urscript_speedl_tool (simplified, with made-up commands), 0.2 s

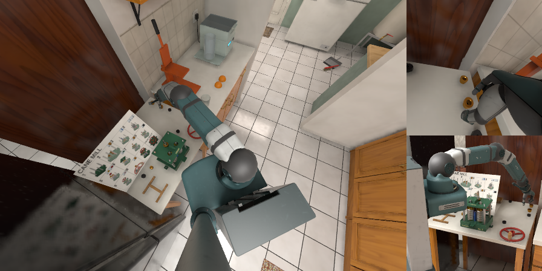R -348 853 687, -17 98 -7, -40 0 92, 28, tips 15 17 125, 15 76 125, 6 43 74. Base. Camera 929, 0 90 44, 100 0 0

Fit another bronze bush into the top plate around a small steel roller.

speedl(in_tool([-0.030, 0.084, 0.071, -0.01, -0.11, -0.11]), a=5)
rq_move(182)
set_thumb([0.000, 0.000, 0.000])
set_index([0.000, 0.000, 0.000])
set_middle([0.000, 0.000, 0.000])
set_base([0.000, 0.000, 0.00])
